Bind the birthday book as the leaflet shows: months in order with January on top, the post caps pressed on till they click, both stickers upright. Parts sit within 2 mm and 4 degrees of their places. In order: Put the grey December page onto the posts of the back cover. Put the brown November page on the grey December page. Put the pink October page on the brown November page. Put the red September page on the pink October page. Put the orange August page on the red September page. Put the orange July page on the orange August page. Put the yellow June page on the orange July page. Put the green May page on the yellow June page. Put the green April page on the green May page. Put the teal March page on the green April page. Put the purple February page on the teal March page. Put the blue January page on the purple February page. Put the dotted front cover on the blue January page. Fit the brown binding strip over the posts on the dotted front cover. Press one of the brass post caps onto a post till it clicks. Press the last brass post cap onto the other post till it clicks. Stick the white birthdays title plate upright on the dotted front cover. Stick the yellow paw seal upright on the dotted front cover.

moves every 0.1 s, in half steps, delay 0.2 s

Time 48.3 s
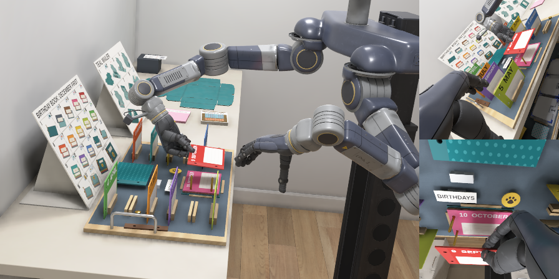C520 R499664675582515445503595530000t514541623i517552625m507545563r490542556l478542551e514607747 L544639585482597518570526433096t515512623i521394624m504394625r487393622l472396602e633637571

R502498502500500500500
Rt507523489r500501500
hold
hold
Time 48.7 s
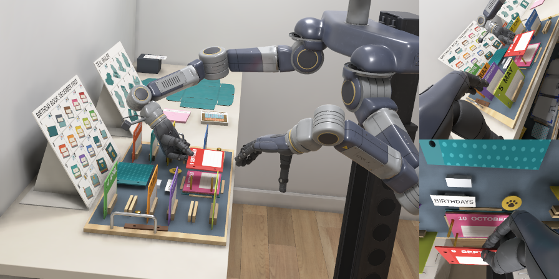C520 R499666675582513444506595531000t514541623i517552625m507545563r490542556l478542551e514610744 L544639585482597518570526433096t515512623i521394624m504394625r487393622l472396602e633637572

hold
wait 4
R498512504506502498500e497498484
R496524504510502497500
R496520502508502496500
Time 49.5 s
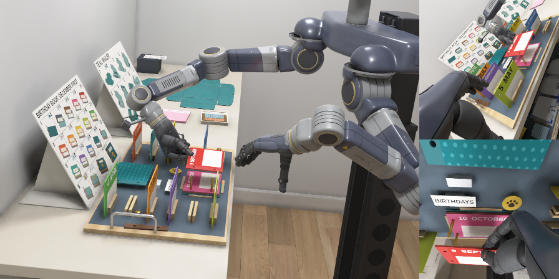C520 R499666675582513444506595531000t515541623i517552625m507545563r490543556l478542551e514610744 L544639585482597518570526433096t515512623i521394624m504394625r487393622l472396602e633637571

R500514500
R502510502502500500500
R504510502504500500500
R502512502506500500500
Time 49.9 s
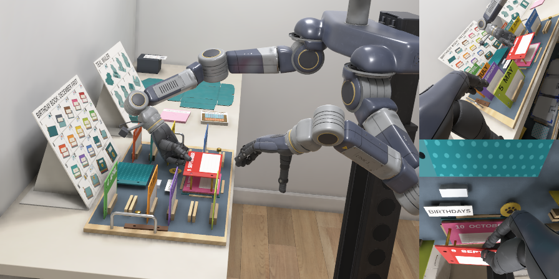C520 R498670675581514443509593536000t515541623i517552625m507545563r490543556l478542551e513611740 L544639585482597518570526433096t515512623i521394624m504394625r487393622l472396602e633637571

R502512500508500500500
hold
R502502502
hold
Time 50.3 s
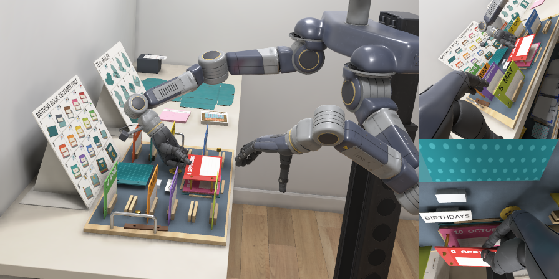C520 R498673675581517444508591540000t515541623i517552625m507545563r490543556l478542551e513612738 L544639585482597518570526433096t515512623i521394624m504394625r487393622l472396602e633637571

hold
R502498502502500500500t506518493i504481492
R502500502506500500500t502506498i501493498
R500500502t500499500i500501500
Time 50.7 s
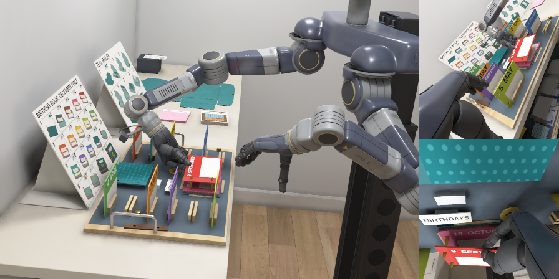C520 R498673675581517444508591541000t515541623i517552625m507545563r490543556l478542551e513612737 L544639585482597518570526433096t515512623i521394624m504394625r487393622l472396602e633637571

R500498500t500498500i500502500
R499498490500500502500t500497500i500503500
R493496482500500506500t501496500i500504500
R486494501501500514500t501492500i499510499m500498503r500499502l501498502
